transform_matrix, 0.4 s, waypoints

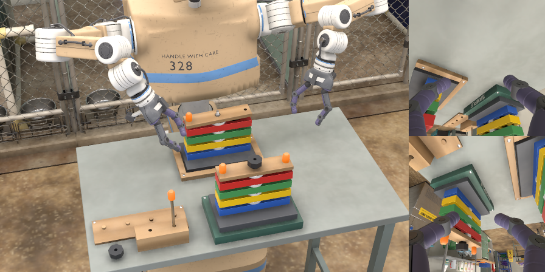R 469 -141 1081, 23 51 -83, -91 42 2, 46, tips 0 -31 145, 0 31 146. L 346 274 995, 24 -33 -91, 82 58 0, 70, tips 0 44 146, 0 -43 147. Base. Camera 1748 -357 2168, -75 17 -64, 23 97 -1
right matrix: -0.359 -0.906 0.226 0.469 -0.746 0.424 0.514 -0.141 -0.561 0.016 -0.827 1.081; gripper: 0.046; thumb: 0.000 -0.031 0.145; index: 0.000 0.031 0.146
left matrix: -0.529 0.815 0.236 0.346 0.745 0.579 -0.332 0.274 -0.407 0.000 -0.913 0.995; gripper: 0.070; thumb: 0.000 0.044 0.146; index: 0.000 -0.043 0.147
base: 0.000 0.000 0.000

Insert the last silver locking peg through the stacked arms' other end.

right matrix: -0.615 -0.671 0.414 0.609 -0.554 0.741 0.380 -0.191 -0.562 0.005 -0.827 1.067; thumb: 0.000 -0.032 0.145
left matrix: -0.529 0.816 0.235 0.346 0.745 0.579 -0.332 0.275 -0.407 -0.001 -0.913 0.995; gripper: 0.069; thumb: 0.000 0.043 0.147; index: 0.000 -0.042 0.147
